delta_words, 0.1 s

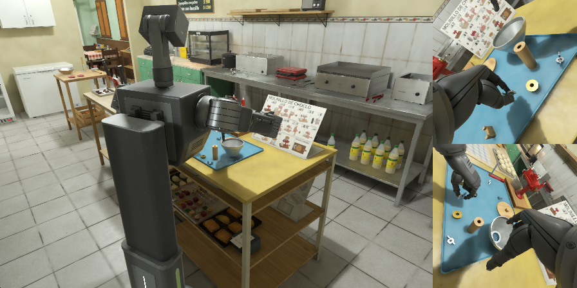R 23 597 1388, 2 100 -2, 8 2 100, 61, tips 13 -11 103, 13 89 104, 5 36 63, -8 34 56, -18 32 50. L -121 694 1491, 0 100 0, -94 0 -34, 3, tips 14 -28 105, 15 -49 105, 5 -38 53, -9 -36 47, -18 -35 43. Base. Camera 765, -1 42 91, 100 3 0

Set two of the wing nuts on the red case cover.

R left 79 up 1 near 13 tipaway 1 ccw 9 tipleft 1 open 1t500500500i500500500m500500500r500500500l500500500 L right 1 close 3t502483494i502515494m500500500r500501501l500500500 B500500500
